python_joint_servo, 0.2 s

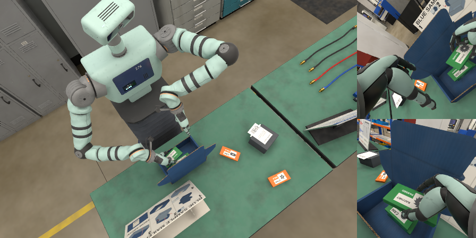R joints 18 36 -39 116 54 -63 69, 389 -60 179, -12 55 -83, 98 21 0, 31, tips 14 10 104, 13 70 105, 6 38 53. L joints 98 45 -94 134 89 -100 145, 343 66 311, -7 5 -100, -100 0 7, 54, tips 13 6 105, 13 -84 105, 5 -37 62. Torso joints 451. Base. Camera 757 -121 1320, -41 17 -90, 57 82 -11
right.servo_j([0.310, 0.634, -0.674, 2.019, 0.949, -1.097, 1.207])
right.gripper.move(0.031)
right.move_thumb(0.014, 0.010, 0.104)
right.move_index(0.013, 0.070, 0.105)
right.move_middle(0.006, 0.038, 0.053)
left.servo_j([1.706, 0.780, -1.648, 2.339, 1.557, -1.741, 2.527])
left.gripper.move(0.054)
left.move_thumb(0.013, 0.006, 0.105)
left.move_index(0.013, -0.084, 0.105)
left.move_middle(0.005, -0.037, 0.062)
torso.move(0.451)
base.move(0.000, 0.000, 0.000)

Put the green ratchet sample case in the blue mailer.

right.servo_j([0.258, 0.430, -0.699, 1.926, 0.660, -1.124, 1.349])
right.gripper.move(0.016)
right.move_thumb(0.014, 0.039, 0.097)
right.move_index(0.016, 0.041, 0.098)
base.move(0.000, 0.000, 0.001)
